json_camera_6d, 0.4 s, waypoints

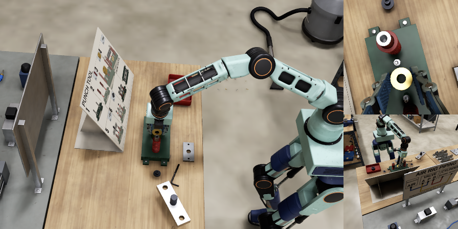R -57 61 1812, -8 41 91, 100 7 5, 38. Base. Camera 2410, 8 -63 -77
{"arm": {"position": [-0.057, 0.061, 1.812], "rotation": [0.045, -0.907, 0.419, 0.996, 0.074, 0.053], "gripper": 0.038}, "base": [0.000, 0.000, 0.000]}

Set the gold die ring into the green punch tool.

{"arm": {"position": [-0.057, 0.064, 1.811], "rotation": [0.050, -0.942, 0.332, 0.996, 0.071, 0.051], "gripper": 0.001}, "base": [0.000, 0.000, 0.000]}
